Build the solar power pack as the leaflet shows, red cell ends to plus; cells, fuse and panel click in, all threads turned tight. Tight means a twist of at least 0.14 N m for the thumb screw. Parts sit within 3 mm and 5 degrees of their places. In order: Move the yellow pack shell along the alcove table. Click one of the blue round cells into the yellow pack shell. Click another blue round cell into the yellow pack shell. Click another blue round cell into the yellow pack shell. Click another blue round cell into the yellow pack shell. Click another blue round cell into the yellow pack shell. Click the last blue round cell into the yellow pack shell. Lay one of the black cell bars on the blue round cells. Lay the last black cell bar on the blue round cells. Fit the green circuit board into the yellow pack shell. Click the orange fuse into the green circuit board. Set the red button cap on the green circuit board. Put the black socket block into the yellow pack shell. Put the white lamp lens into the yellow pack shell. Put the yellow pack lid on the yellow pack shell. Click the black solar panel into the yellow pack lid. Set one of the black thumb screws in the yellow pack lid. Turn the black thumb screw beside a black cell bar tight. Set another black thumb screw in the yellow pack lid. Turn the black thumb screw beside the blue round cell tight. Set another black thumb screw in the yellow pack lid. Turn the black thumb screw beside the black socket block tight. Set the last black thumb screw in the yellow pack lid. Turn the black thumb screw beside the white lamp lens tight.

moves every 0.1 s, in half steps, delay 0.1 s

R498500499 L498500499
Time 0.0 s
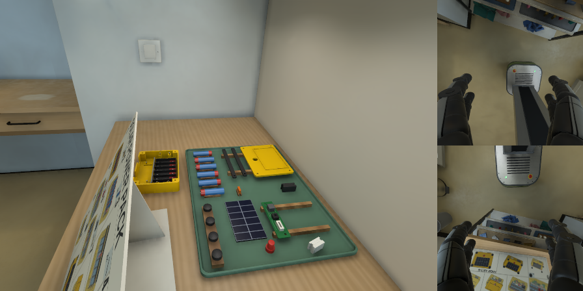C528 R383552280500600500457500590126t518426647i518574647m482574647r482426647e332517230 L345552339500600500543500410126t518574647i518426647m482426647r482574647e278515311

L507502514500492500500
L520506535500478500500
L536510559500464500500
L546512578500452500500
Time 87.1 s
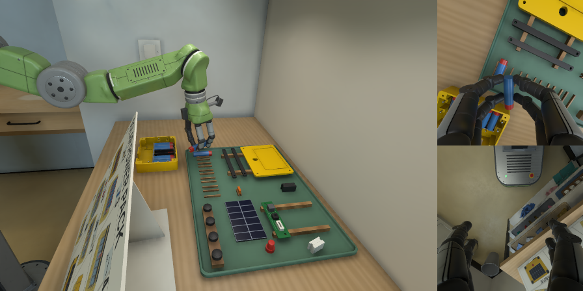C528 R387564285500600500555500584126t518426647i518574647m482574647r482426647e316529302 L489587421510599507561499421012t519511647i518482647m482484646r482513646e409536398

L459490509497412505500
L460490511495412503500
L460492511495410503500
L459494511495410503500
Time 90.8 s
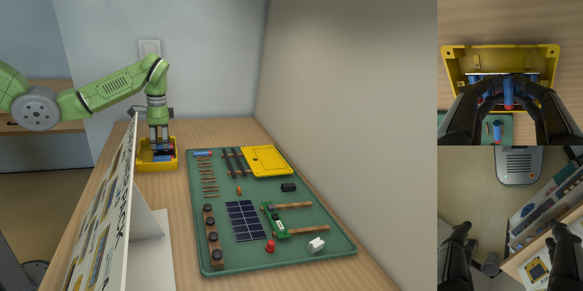C528 R387564285500600500555500584126t518426647i518574647m482574647r482426647e317529302 L455596431500600500484500599012t519511647i518482647m482483646r482513646e388552398

Lt500502500i500498500m500499500r500502500
Lt500503500i500498500m500498500r500502500
Lt500504500i500497500m500498499r500503500
Lt500513500i500493500m500493500r500509500
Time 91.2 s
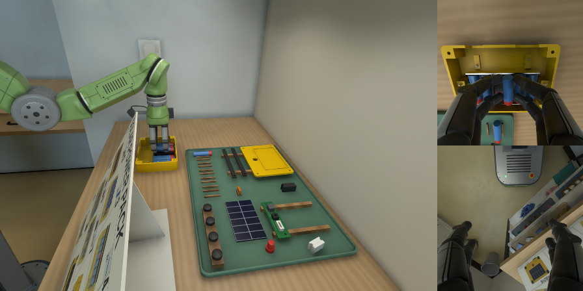C528 R387564285500600500555500584126t518426647i518574647m482574647r482426647e317529302 L455596430500600500484500599016t519512647i518480647m482481647r482514647e388552398

Lt500514500i500492499m500495500r500511500
Lt500514500m500497500r500511500
Lt500512502i500498500m500501500r500510501
Lt500505501i500502500m500502500r500505501
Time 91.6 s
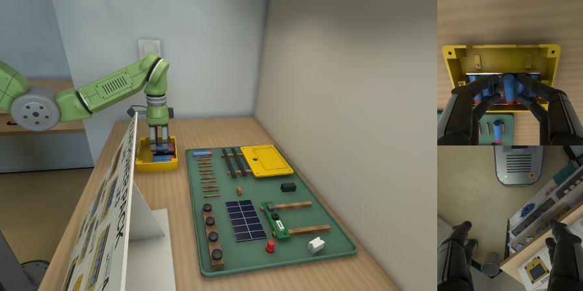C528 R387564285500600500555500584126t518426647i518574647m482574647r482426647e317529302 L455595430500600500484500599035t519524646i518473646m482476647r482520645e388552398

Lt500498501i500505500m500502500r500502502
Lt500495500i500505500r500502502
Lt500499500i500502500m500502500
Lt500495499i500508498m500508498r500495500
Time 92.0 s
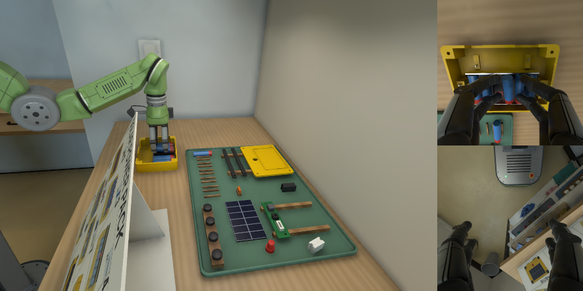C528 R387564285500600500555500584126t518426647i518574647m482574647r482426647e317529302 L455595431500600500484500599031t519523647i518477647m482478647r482519645e388552398

L498496500t500487496i500519494m500521493r500484495
L498488500t500478491i500531486m500532485r500472487
L502482500t500478489i500530484m500530483r500471484
L504486499t500479490i500526486m500524487r500478488
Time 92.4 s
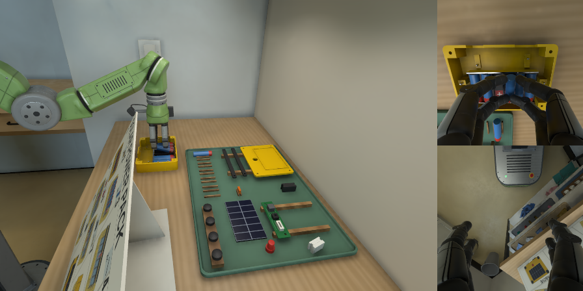C528 R387564285500600500555500584126t518426647i518574647m482574647r482426647e317529302 L455594431500600500484500599011t519516644i518488643m482495641r482506641e388552398

L508490500t500479490i500527486m500523487r500478488
L512492501t500478490i500528485m500524486r500477487
L512494501i500530483m500525484r500475485
Lt500484493i500523487m500528483r500473484
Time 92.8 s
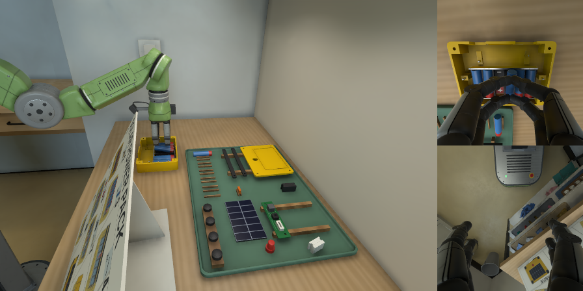C528 R386564285500600500555500584126t518426647i518574647m482574647r482426647e317529302 L457592431500600500484500599000t519507641i518497640m482495642r482505642e390551399

Lt500484492
Lt500506505i500493506m500496505r500504505
Lt500504504i500495505m500497504
Lt500502503i500497504m500499503r500501503
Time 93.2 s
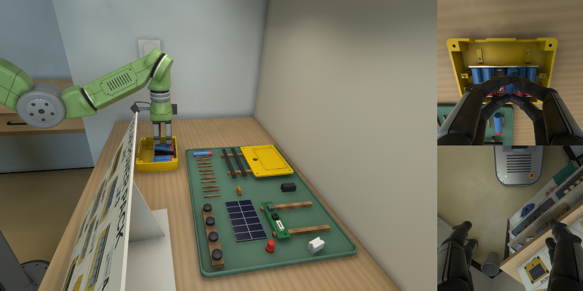C528 R387564285500600500555500584126t518426647i518574647m482574647r482426647e317529302 L458592431500600500484500599000t519508643i518496642m482495644r482506643e390551399

Lt500498501i500501502m500503501r500497501
L498500500t499496500i500503501r500496500
L498506500t499496500i500503500r500496500
L498512500m500503499r500497499
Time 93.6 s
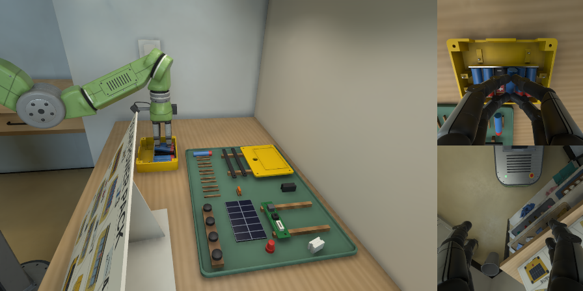C528 R387564285500600500555500584126t518426647i518574647m482574647r482426647e317529302 L458593431500600500484500599000t519508647i518494647m482494647r482507647e390551399

L497518497t500495497i500509495m500511495r500490495
L497522497t500495497
L498520500
L498522502i500510496
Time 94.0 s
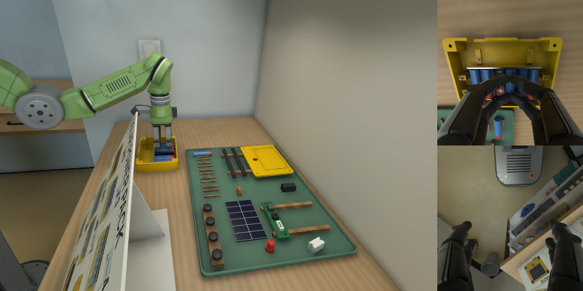C528 R386564285500600500555500584126t518426647i518574647m482574647r482426647e317529302 L458595430500600500484500599000t518507646i518493647m482494647r482507647e390552399

L498520502m500509496
hold
hold
L497504503i500509496m500508497r500490497
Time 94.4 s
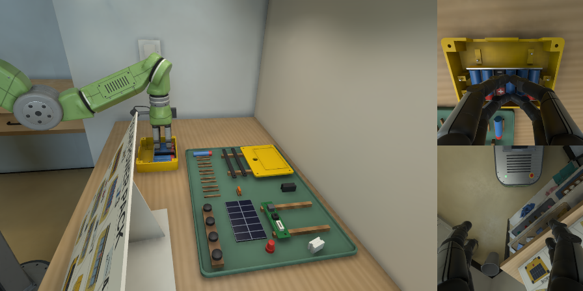C528 R386564285500600500555500584126t518426647i518574647m482574647r482426647e317529302 L457595430501600500484500599000t518506645i518493647m482495646r482508646e390552399

L500488502t500502500i500503498m500502498r500497498
L504466501t500509501i500494499m500492500r500506500
L515448499500500498500t500512501i500487500m500486500r500512500
L542450495501500494500t500510501
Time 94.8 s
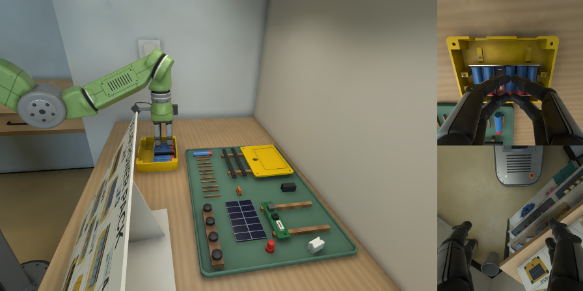C528 R387564286500600500555500584126t518426647i518574647m482574647r482426647e317529302 L459591431500600500484500599004t518511646i518491646m482492646r482509646e391551399

L574466492502500492500i500492501
L594488491500498490500
L596508491501496488500
L581516494503498488500r500501500
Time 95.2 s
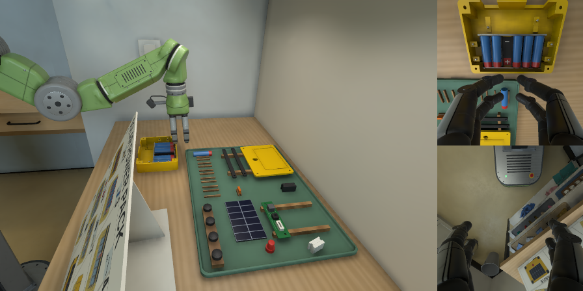C528 R386564285500600500555500584126t518426647i518574647m482574647r482426647e317529302 L472586429505600501484500599021t518519647i518481646m482481646r482518646e401547402

L561516495502498490500
L536510496
L519506496499500494500
hold
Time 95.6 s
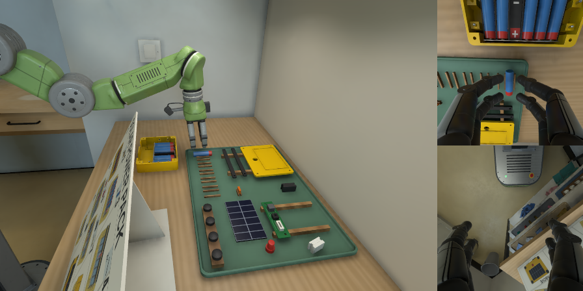C528 R387564285500600500555500584126t518426647i518574647m482574647r482426647e316529302 L487589428510599502482500598022t518519647i518481647m482481647r482519647e409544402

L500500500
hold
hold
hold
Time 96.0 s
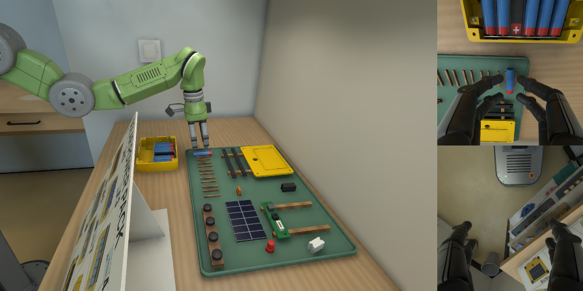C528 R387564285500600500555500584126t518426647i518574647m482574647r482426647e316529302 L488590428512599502482500598022t518519647i518481647m482481647r482519647e409544402

hold
hold
L498512500
L498524500
L498534500502500500500
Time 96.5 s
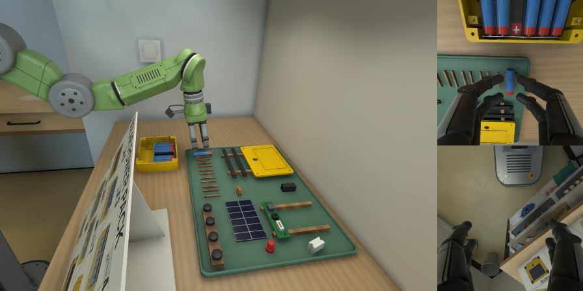C528 R387564285500600500555500584126t518426647i518574647m482574647r482426647e316529302 L488592428511599501483501598022t518519647i518481647m482481647r482519647e409544402

L498534500502502498500
L498528500
L498518500
hold
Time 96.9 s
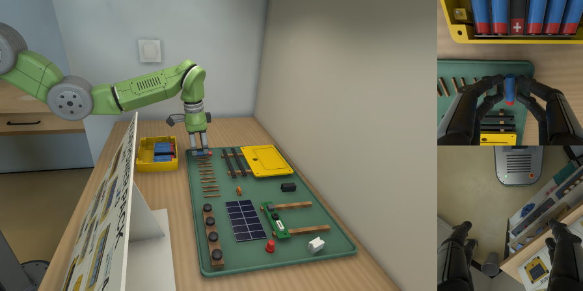C528 R387564285500600500555500584126t518426647i518574647m482574647r482426647e316529302 L488599428512599502483500599022t518519647i518481647m482481647r482519647e408546402

L496500499
L498500500500500500500
L498500500i500499500
hold
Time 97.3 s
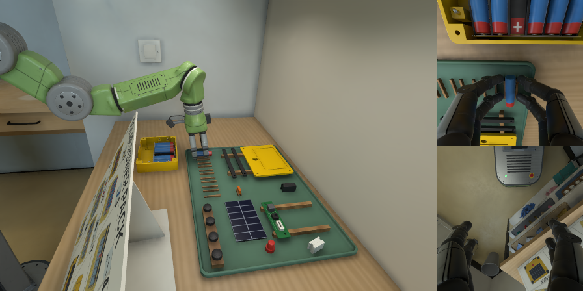C528 R387564285500600500555500584126t518426647i518574647m482574647r482426647e316529302 L488599428512599502483500599021t518519647i518481646m482481647r482519647e408546402

Lt500496501i500503501m500496500r500504500
hold
Lt500497501m500497500
Lt500498500i500502500
Lt500499500
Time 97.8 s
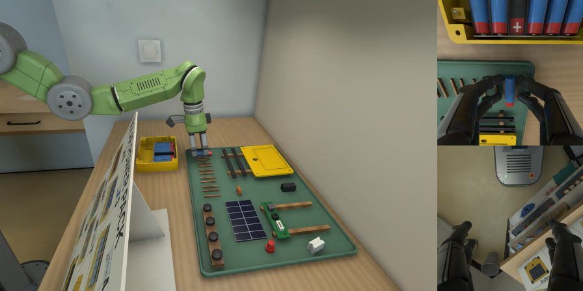C528 R387564285500600500555500584126t518426647i518574647m482574647r482426647e317529302 L488599428512599502483500599019t518517648i518482648m482477647r482523647e408546402

Li500501500
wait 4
L500500500496500518500t500491499i500508499m500505500r500495500
L504498501494500534500
L506494501494500536500t500496499i500504499m500505500r500495500
L502492500496500528500t500498498i500502499m500505500r500495500
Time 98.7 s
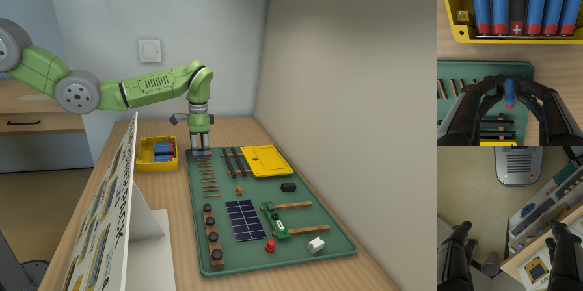C528 R386564285500600500555500584126t518426647i518574647m482574647r482426647e317529302 L488599428499600500483500599014t518514649i518484648m482480647r482520647e416540404

L498492500496500516500m500505500r500501500
Lt500493498i500508497m500503499r500497499
L496496499t500489497i500514495m500507497r500491497
L498494500t500486495i500519493m500512495r500485495
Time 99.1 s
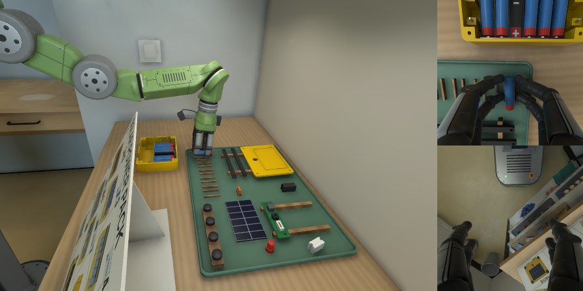C528 R387564285500600500555500584126t518426647i518574647m482574647r482426647e316529302 L488598428486599497483500599015t518514647i518483648m482484647r482519647e424533406

L498486500t500486494i500520492m500512495r500486495
L498474500t500486494r500488496
L498460498r500490496
L492452498
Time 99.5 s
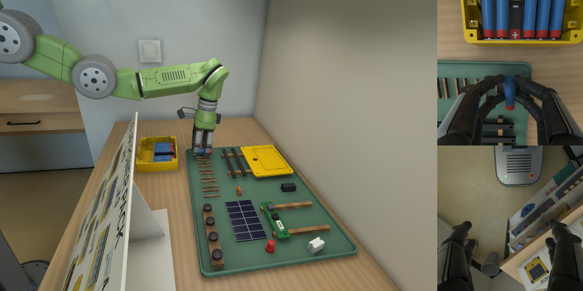C528 R387564285500600500555500584126t518426647i518574647m482574647r482426647e316529302 L488596428486599497483500599012t519513648i518484648m482485646r482515646e423533406

L472454496501500496500
L448462494502498492500
L424474491502498490500
L410484490503498488500
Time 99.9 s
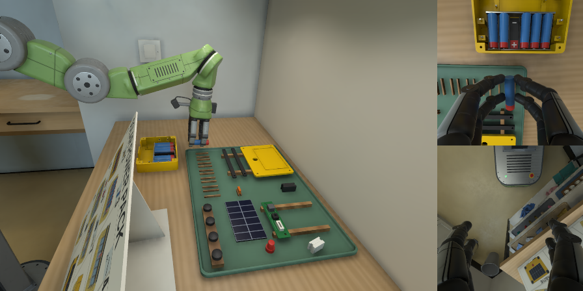C528 R387564285500600500555500584126t518426647i518574647m482574647r482426647e316529302 L483587428490599498483500599012t519513648i518484648m482485646r482515646e417536404

L404500490503498488500
L408514491503498488500
L424518493502498492500
L442516493499500494500
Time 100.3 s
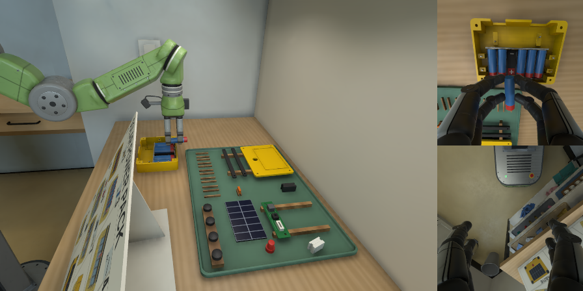C528 R386564285500600500555500584126t518426647i518574647m482574647r482426647e317529302 L465586426500600501481499598012t519513648i518484648m482485646r482515646e397547399

L460514495499500496500
L476508499500500498500
L488502499
hold
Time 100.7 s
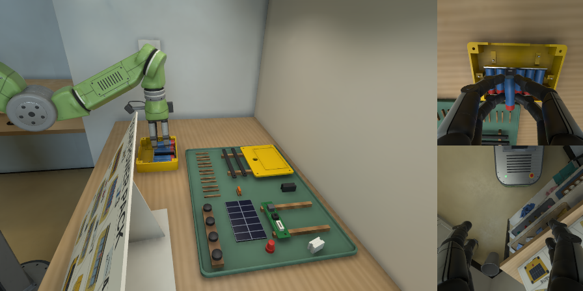C528 R387564285500600500555500584126t518426647i518574647m482574647r482426647e317529302 L457589425504600501481500598012t519513648i518484648m482485646r482515646e387552396

hold
hold
hold
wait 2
L498508500499504504500
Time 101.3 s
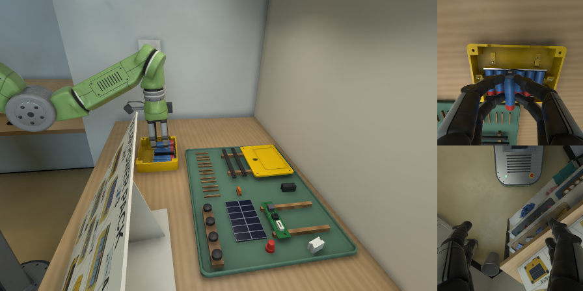C528 R387564285500600500555500584126t518426647i518574647m482574647r482426647e317529302 L456589425503600501481500598012t519513648i518484648m482485646r482515646e387552396

L498518500499510506500
L498524500499508504500
L498524500502504502500
L498518500
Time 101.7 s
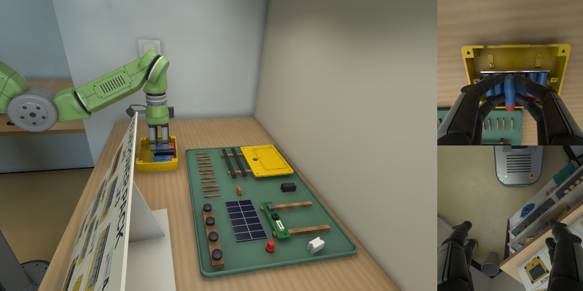C528 R387564285500600500555500584126t518426647i518574647m482574647r482426647e317529302 L456593425500600500486500599012t519513648i518484648m482485646r482515646e388552396

L498512502
hold
L496504501
hold
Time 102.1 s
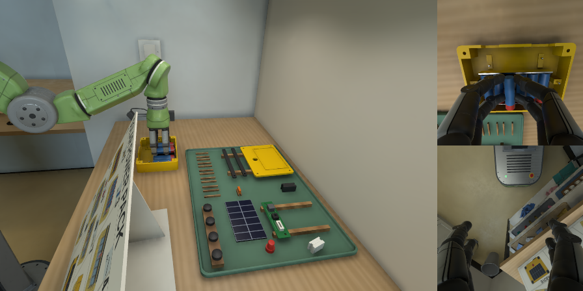C528 R386564285500600500555500584126t518426647i518574647m482574647r482426647e317529302 L456595425500600501486499599012t519512647i518484648m482485646r482515646e388553396

hold
Lt500493497i500510496m500506498r500495498
Lt500501500i500501500m500501500r500499500
Li500499500m500499500r500501500
Lt500502500i500498500m500499500r500502500
Lt500503500i500497500m500498499r500502499
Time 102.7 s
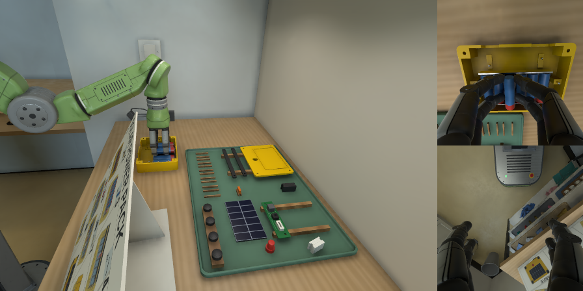C528 R387564285500600500555500584126t518426647i518574647m482574647r482426647e317529302 L456595425500600501486499599013t519512647i518483647m482484646r482516646e388553396

Lt500504501i500497501m500498500r500503500
Lt500510500i500495500m500494500r500505500
Lt500511501m500494501r500504501
Lt500511501m500493501r500505502
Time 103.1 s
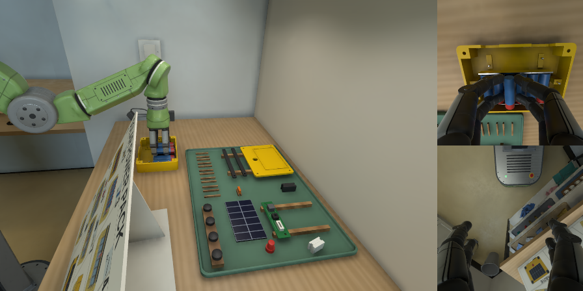C528 R387564285500600500555500584126t518426647i518574647m482574647r482426647e317529302 L456596425500600501486499599016t519514645i518482646m482482645r482518645e388553396

Lt500511502i500495501m500493502r500506502
Lm500492502r500506502
Lt500508502i500497501m500497501r500502501
Lt500501501i500503499m500502500r500497499
Lt500496500i500510497m500509498r500491497
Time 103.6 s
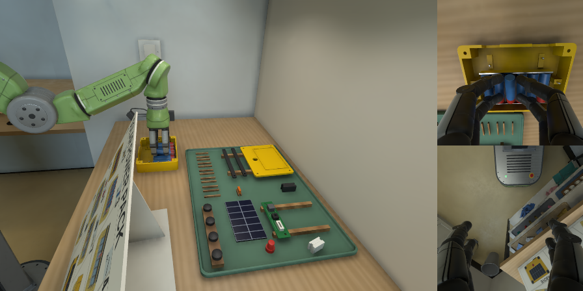C528 R386564285500600500555500584126t518426647i518574647m482574647r482426647e317529302 L456595424500600501486499599021t519518645i518480646m482480646r482519646e387553396

Lt500492498i500515495m500514496r500486495
L498498500t500487495i500522491m500521491r500479491
L498488500t500479489i500532482m500528483r500472484
L500482500t500478488i500532481m500527483r500472483
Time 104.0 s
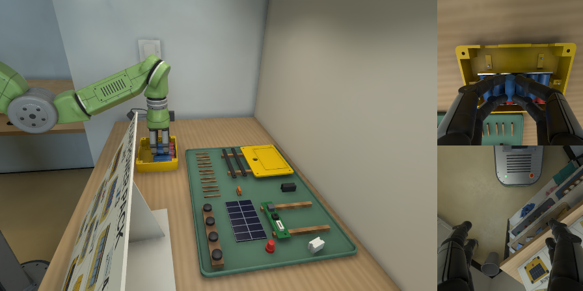C528 R387564285500600500555500584126t518426647i518574647m482574647r482426647e317529302 L456596425500600501486499599013t519515644i518486645m482489643r482511643e387553396

L504482501t500478489i500531482m500526485r500471483
L506488501
L510490502
L510492502r500479487
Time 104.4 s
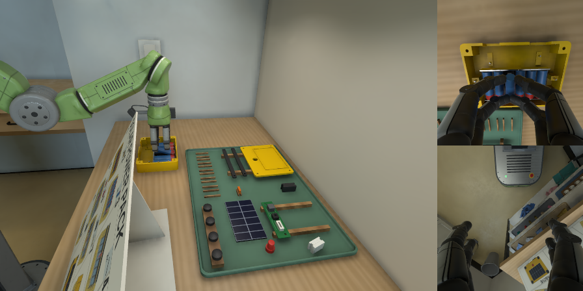C528 R387564285500600500555500584126t518426647i518574647m482574647r482426647e317529302 L457593425500600501486499599011t519513644i518486644m482495641r482505641e389552397

hold
L502498500
hold
L500504500
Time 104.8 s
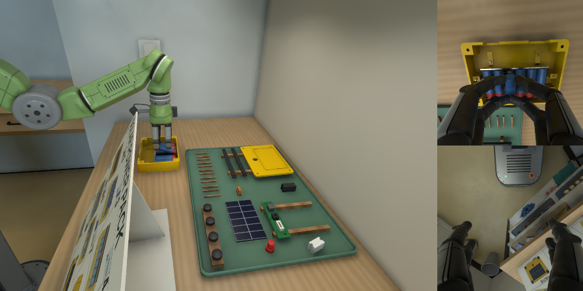C528 R387564285500600500555500584126t518426647i518574647m482574647r482426647e317529302 L458592425500600501486499599011t519513644i518486644m482495641r482505641e390551397

L500516500
L502524500
L502528500498500500500
L502522500
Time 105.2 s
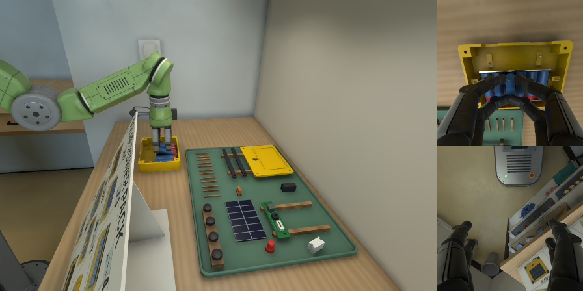C528 R386564285500600500555500584126t518426647i518574647m482574647r482426647e317529302 L458594425500600501486499599011t519513644i518486644m482495641r482505641e390552397

hold
L502518500500500502500t499477488i500534480m500523488r500477488
hold
hold
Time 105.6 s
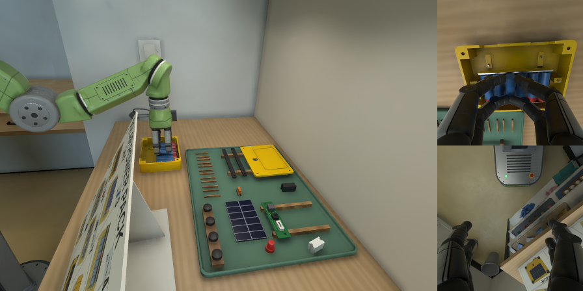C528 R386564285500600500555500584126t518426647i518574647m482574647r482426647e317529302 L459596425502600500486500599010t519513644i518487644m482495640r482504639e389553397

L500508502t499479490i500532482m500521489r500479490
L500502502t499480491i500530484m500520491r500481491
L502494502t499482492i500528485m500518491r500483492
L502488502t500484493i500525488m500516493r500486494
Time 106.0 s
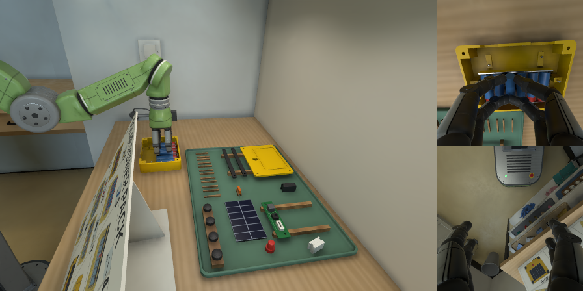C528 R386564285500600500555500584126t518426647i518574647m482574647r482426647e317529302 L459595425501600500486500599010t519512644i518487645m482494641r482504640e389553397

L500482502t500488494i500520491m500511495r500491495
L498480500t500491496i500514494m500506498r500495498
L497486497t500495498i500508497m500500501r500501500
Lt500499500i500501500m500493503r500507503
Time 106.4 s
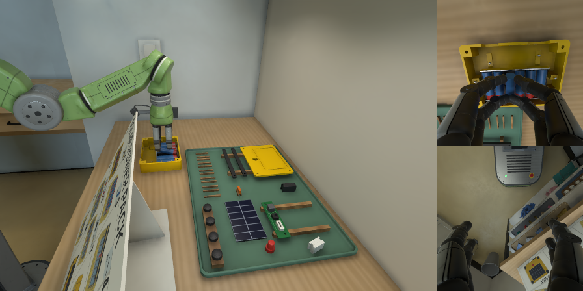C528 R387564285500600500555500584126t518426647i518574647m482574647r482426647e317529302 L459592425500600500486500599010t519513645i518487645m482494642r482505642e390551397

L498496500t499500500i500500501m500493502
Lt500499500i500501500m500496501r500503502
Lt500504502i500496502m500495502r500506502
Lm500496502r500505502
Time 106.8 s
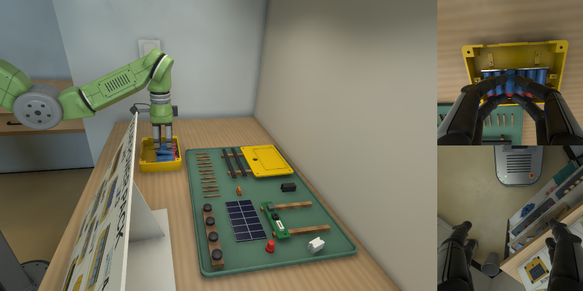C528 R387564285500600500555500584126t518426647i518574647m482574647r482426647e317529302 L459592425500600500486500599009t518513645i518488645m482488644r482511645e390551397

L496500501
hold
Li500499500
hold
